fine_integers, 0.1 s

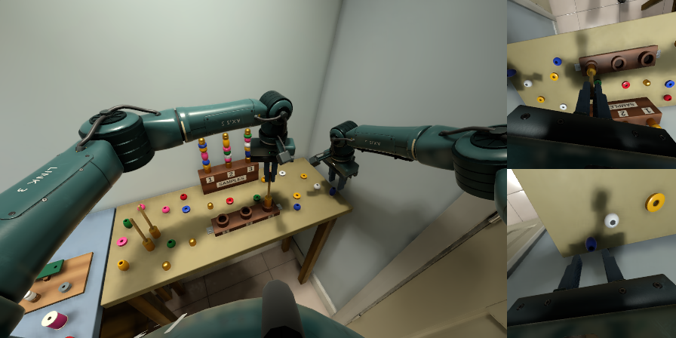R 628 -232 846, 9 -18 -98, 88 47 0, 36. L 525 5 944, 0 0 -100, -10 100 0, 7. Base. Camera 113 9 1328, 75 8 -65, 11 -99 0
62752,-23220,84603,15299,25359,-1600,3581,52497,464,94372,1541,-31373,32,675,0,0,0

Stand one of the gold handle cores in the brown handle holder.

62851,-23209,83804,15299,25359,-1600,3581,52496,464,94172,1548,-31377,28,0,-2,-16,-1
